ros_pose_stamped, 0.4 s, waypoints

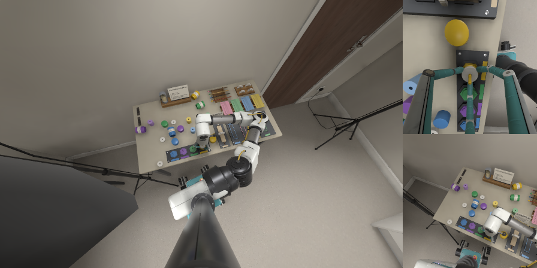R 300 -155 35, 0 0 -100, -80 60 0, 34, tips 0 -23 199, 21 12 199, -20 12 199. Camera 47 -32 1016, 33 -15 -93, -42 -91 0
pose: {position: {x: 0.2995, y: -0.1554, z: 0.0345}, orientation: {x: -0.446, y: 0.895, z: 0.001, w: 0.001}}
gripper: {position: 0.0335}
thumb: {thumb_x: 0.0000, thumb_y: -0.0227, thumb_z: 0.1989}
index: {index_x: 0.0207, index_y: 0.0118, index_z: 0.1990}
middle: {middle_x: -0.0197, middle_y: 0.0118, middle_z: 0.1990}

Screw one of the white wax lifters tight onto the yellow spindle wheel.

pose: {position: {x: 0.2995, y: -0.1563, z: 0.0344}, orientation: {x: -0.190, y: 0.982, z: -0.001, w: -0.003}}
gripper: {position: 0.0190}
thumb: {thumb_x: 0.0000, thumb_y: -0.0119, thumb_z: 0.1960}
index: {index_x: 0.0073, index_y: 0.0042, index_z: 0.1949}
middle: {middle_x: -0.0068, middle_y: 0.0019, middle_z: 0.1941}
